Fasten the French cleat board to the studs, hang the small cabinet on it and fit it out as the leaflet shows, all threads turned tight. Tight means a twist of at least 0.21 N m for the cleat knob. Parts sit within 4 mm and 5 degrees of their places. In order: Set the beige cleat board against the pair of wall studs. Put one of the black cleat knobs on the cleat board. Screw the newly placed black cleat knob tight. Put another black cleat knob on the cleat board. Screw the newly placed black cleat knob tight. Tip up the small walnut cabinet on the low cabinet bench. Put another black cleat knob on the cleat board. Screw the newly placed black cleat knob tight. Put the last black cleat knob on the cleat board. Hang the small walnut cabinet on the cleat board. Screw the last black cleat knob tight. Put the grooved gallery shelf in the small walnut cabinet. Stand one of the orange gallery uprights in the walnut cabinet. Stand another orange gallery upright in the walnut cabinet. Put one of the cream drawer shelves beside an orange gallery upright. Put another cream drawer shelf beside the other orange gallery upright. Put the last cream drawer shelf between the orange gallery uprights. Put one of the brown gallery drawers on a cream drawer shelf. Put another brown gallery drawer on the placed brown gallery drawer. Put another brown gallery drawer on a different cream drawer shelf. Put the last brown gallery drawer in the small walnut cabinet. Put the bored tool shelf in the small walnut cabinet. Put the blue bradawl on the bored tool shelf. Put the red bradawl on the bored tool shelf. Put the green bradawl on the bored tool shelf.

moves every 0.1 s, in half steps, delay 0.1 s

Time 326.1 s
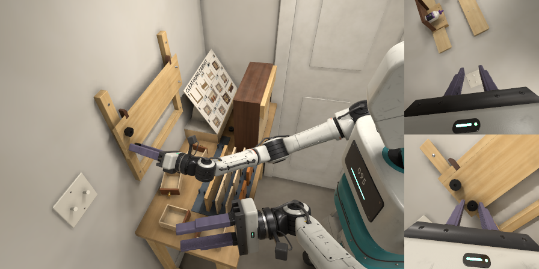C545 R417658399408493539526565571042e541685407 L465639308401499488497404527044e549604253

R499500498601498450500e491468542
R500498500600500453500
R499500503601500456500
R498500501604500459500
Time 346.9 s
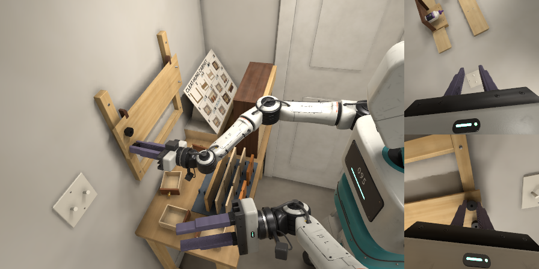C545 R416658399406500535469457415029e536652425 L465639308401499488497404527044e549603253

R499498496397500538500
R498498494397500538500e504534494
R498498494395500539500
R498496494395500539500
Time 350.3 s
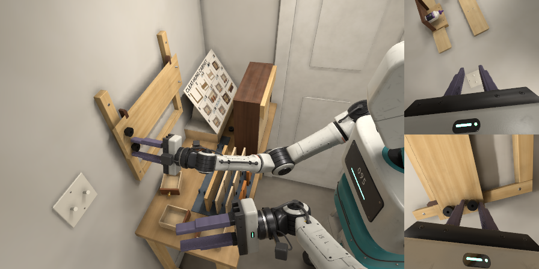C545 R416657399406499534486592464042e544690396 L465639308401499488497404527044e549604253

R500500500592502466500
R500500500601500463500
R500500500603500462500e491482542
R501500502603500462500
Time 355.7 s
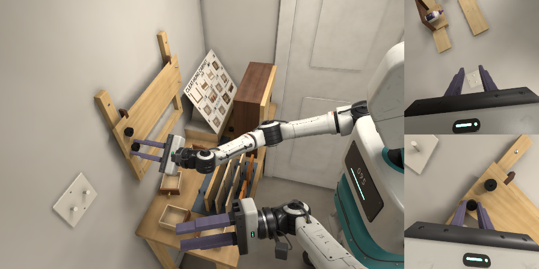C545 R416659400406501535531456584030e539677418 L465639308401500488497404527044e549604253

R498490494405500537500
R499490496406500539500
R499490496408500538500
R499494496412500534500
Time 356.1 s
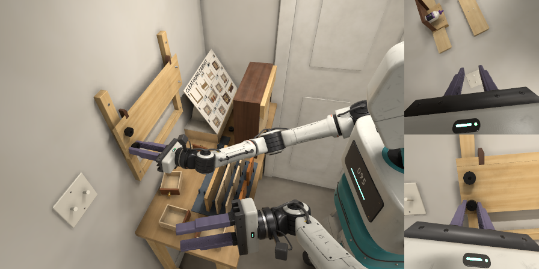C545 R415658399406501535533531589030e540682412 L465639308401499488497404527044e549604253

R499498496416500533492e505514474
R500498494418498532500
R500498494418498532500
R499498492415498531500
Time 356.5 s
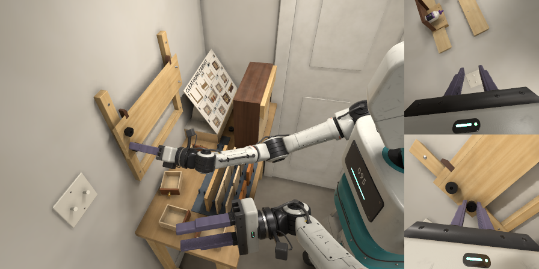C545 R415658400406500535521579557029e542686406 L465639308401499488497404527044e549604253

R499496492432498524493
R500496494465500514500
hold
hold
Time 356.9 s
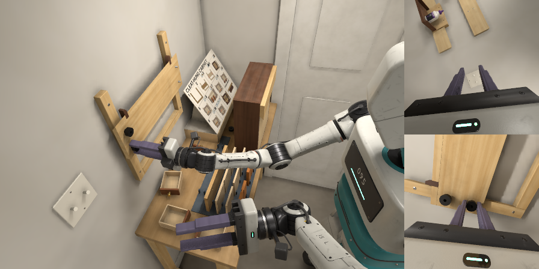C545 R415658400406501535504600509031e543688401 L465640308401500488497404527044e549604253

hold
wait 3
R500496496480498508500
R500496496463498515500e502502493
R500496496473500513500
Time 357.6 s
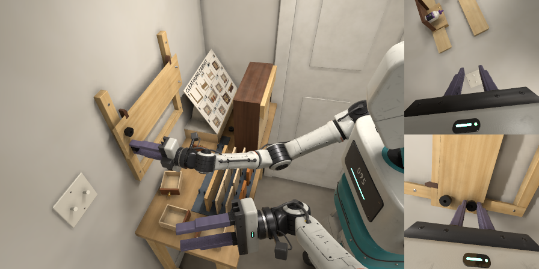C545 R415658399406500535503600506031e543688400 L465639308401500488497404527044e549604253

hold
R502496499
hold
hold
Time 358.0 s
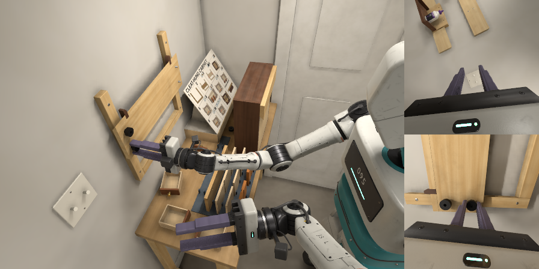C545 R415658399406500535496599490029e543688399 L465640308401500488497404527044e549604253

hold
R502496499481500507500
R502496499465500514500
R501496497472500511492
hold
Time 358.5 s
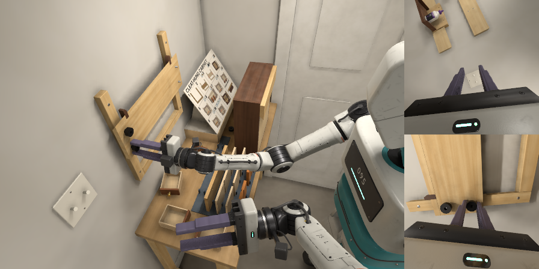C545 R415658399406500535492597478030e544689398 L465639308401500488497404527044e549604253

hold
hold
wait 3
R501496497499498503515
hold
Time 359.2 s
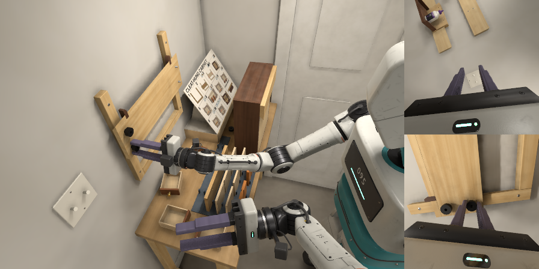C545 R415658399406500535490596473029e544689397 L465639308401500488497404527044e549604253

hold
R501496497498500501500
hold
hold
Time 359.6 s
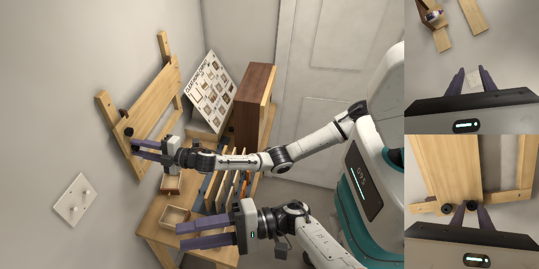C545 R415657399406499534490596473043e544689397 L465639308401500488497404527044e549604253

hold
hold
R503502501
R510502498
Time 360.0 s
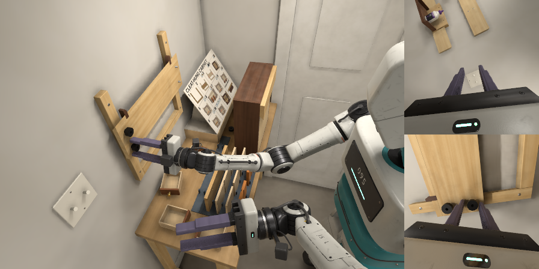C545 R415657399406500534490596473044e544689397 L465639308401499488497404527044e549604253

R520498496502500499500
R533492496506500498500
R544480502511500496500
R554464511520500492500
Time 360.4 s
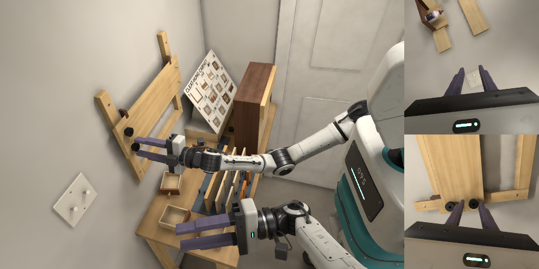C545 R420657398406500534490596474044e546692397 L465640308401500488497404527044e549604253

R558446516529500491500e504512533
R559434520536500488500e496498540
R558424516541502484500e488482535
R557418503545502483500e480470527
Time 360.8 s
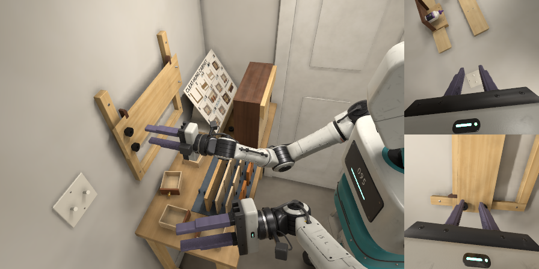C545 R434644402406500534499600498044e547695403 L465639308401499488497404527044e549604253

R558418488545500483500e478464521
R560422479545500484500
R558428473544500485500
R551440471539502485500
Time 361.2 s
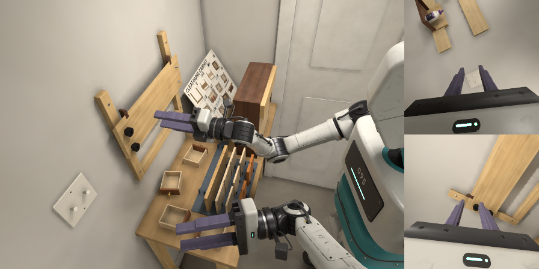C545 R447627399406499534511594532044e543688408 L465639308401499488497404527044e549604253

R540454476532502488500
R526470484520500492500
R514482492511500496500
hold
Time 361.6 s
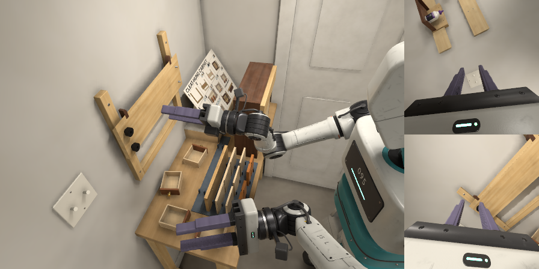C545 R454618394406500534518585550044e539681408 L465639308401499488497404527044e549604253

hold
hold
R500500500
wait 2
B500500497
B500500490
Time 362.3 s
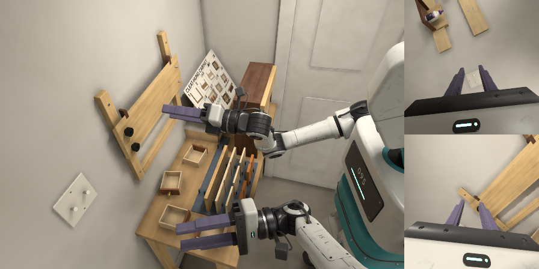C545 R455618394406500534519584551044e539680408 L465639308401499488497404527044e549604253

B500500480
L499500503 B500500469
R502500504 B500500458
L500500504 B500500449
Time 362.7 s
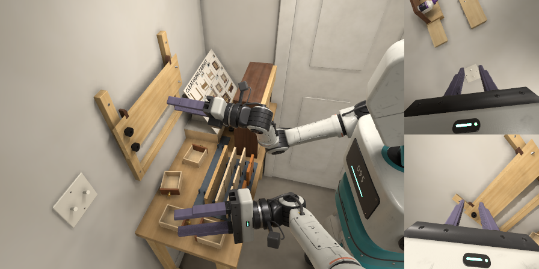C545 R459618406409500541522584550044e543680412 L462639319400499495499404528044e544604257

B500500441
R499502503 B500500434
B500500429
R501500502 L501500502 B500500425
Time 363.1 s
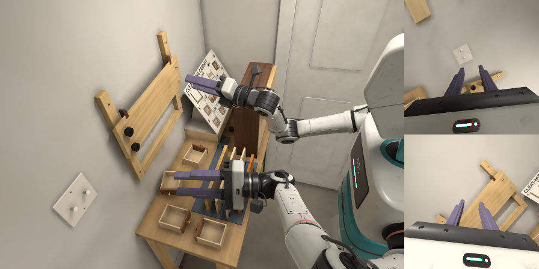C545 R471618431417500555530584545044e556680424 L461639345401500511503404527044e530604272

B500500422
B500500421
R501500501 B500500422
B500500424
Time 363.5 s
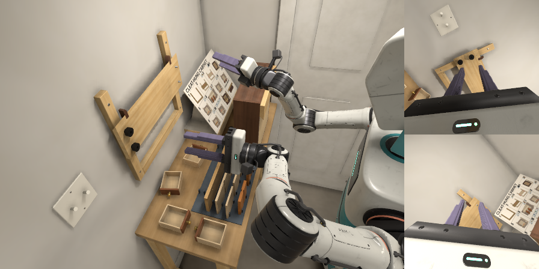C545 R499618467434500575540584536044e577680437 L467639386407500536510404525044e516604295

B500500428
B500500433
B500500439
R498500499 B500500447
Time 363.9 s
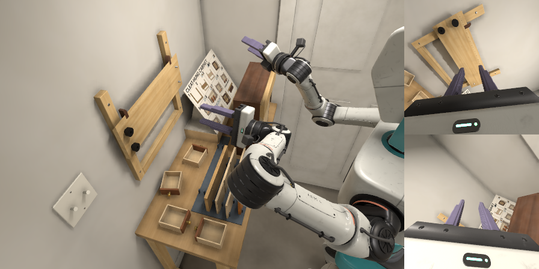C545 R525618487449500586547584528044e598680444 L478639414415500553515404523044e508604319

B500500456
R497498497 L499500497 B500500466
B500500476
L497500497 B500500486
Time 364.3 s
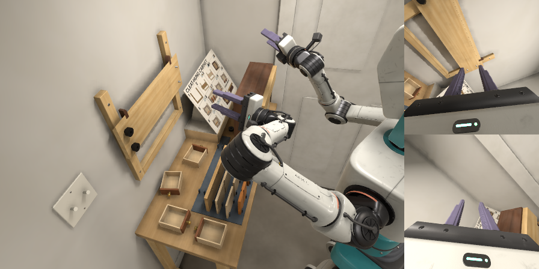C545 R547618499462500593550584521044e612680446 L490639434424499565518404521044e505604334

R496500499 B503500492
B513500487
R497502501 B528500474
R499506508 L497504508 B543499459
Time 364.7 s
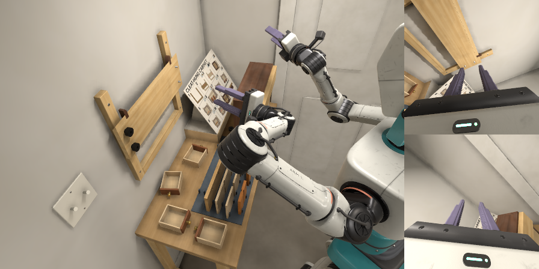C545 R551617504466499594551584519044e615680447 L491639441427499568519404519044e504604340

R501508511 L499504510 B553497449
B557497445
B555497447
B548498452
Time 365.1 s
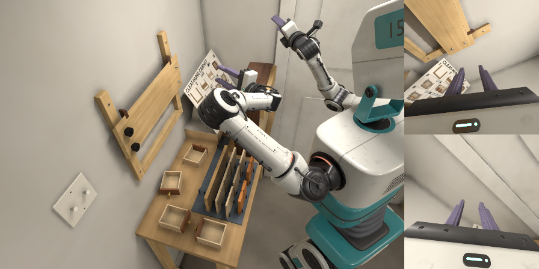C545 R564618533481500598553584510044e618680465 L495639480438500579522404517044e493604374

B538498462
B524499476
R501496494 L501498494 B509500491
R497494492e504494504 L499496492
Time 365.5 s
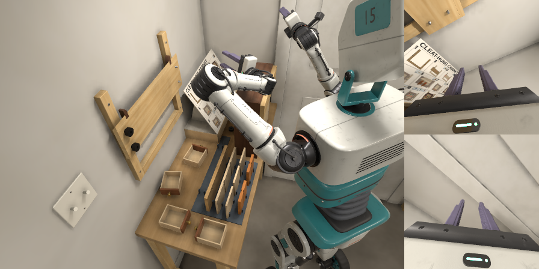C545 R575618550491500600554584505044e623680479 L501640505446500584524404515044e488604403

R497494492
hold
hold
hold
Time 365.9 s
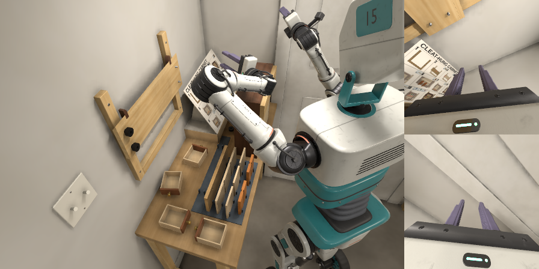C545 R575618549491500600554584505044e624679479 L501639503446500584524404514044e488604403

L498500498
hold
hold
hold
E503500
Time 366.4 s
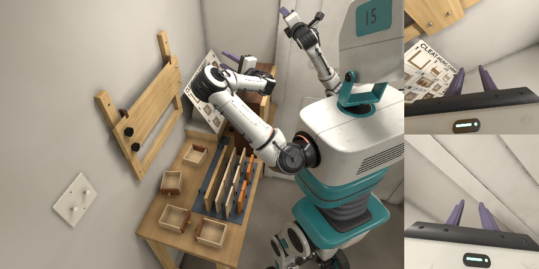C545 R575618549491500600554584505044e624679479 L501639503446499584524404514044e487604403

E520500
E550500
E584500
E611500
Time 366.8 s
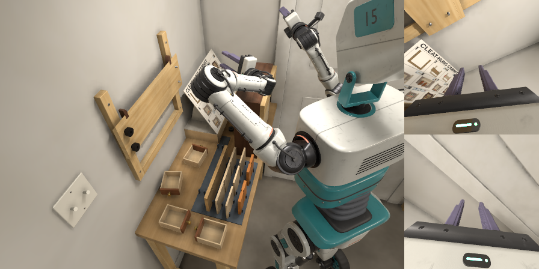C545 R575618549491500600554584505044e624679479 L501639503446499584524404514044e487604403

E625500
E622500
E603500
E570500
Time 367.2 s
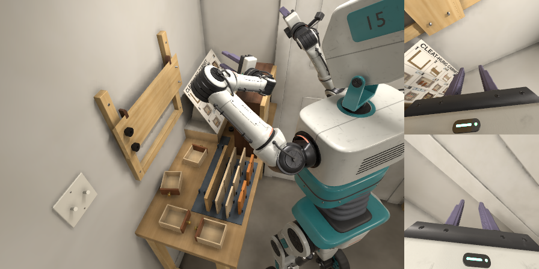C545 R574618549491500600554584505044e624679479 L501639503446499584524404514044e487604403

hold
hold
hold
hold
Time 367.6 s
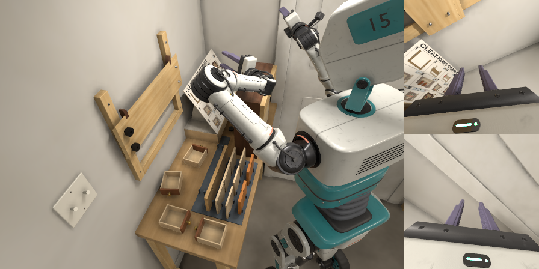C545 R574618549491500600554584505044e624679479 L501639503446499584524404514044e487604403

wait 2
R500502500500500500540 L500500500500500500496
R499510493500494503540 L501500502503502495500
R497520484499488506540 L503500500506502488500
R496538473498480510540 L506500501511504478500
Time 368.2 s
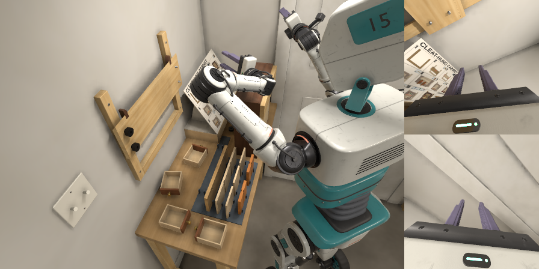C545 R574619548488500599553585507045e624681479 L501639503447500585521403513044e487604403

R494556461496472514540 L510502502516508469500
R492572452495464517528e555582466 L513502503523510461500
R490580444494458518500e569588457 L514502504525510454500
R491584441493456516500e577584448 L514502504524510453500
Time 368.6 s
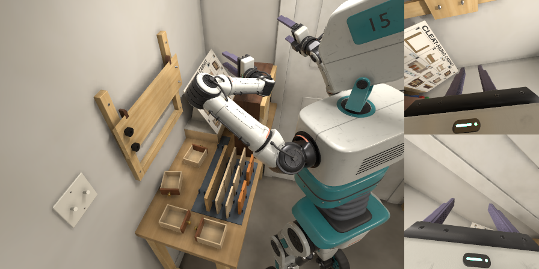C545 R573630540469500595543589514104e632695474 L503640503451501587500400501040e483608402

R489586442493456513500e586576441 L514500504522512451500
R486586442493456511500e599564438 L515500503522512451500
R486588442493454508500 L514502501519510451500
R486588442492452506500 L515502503519510451500
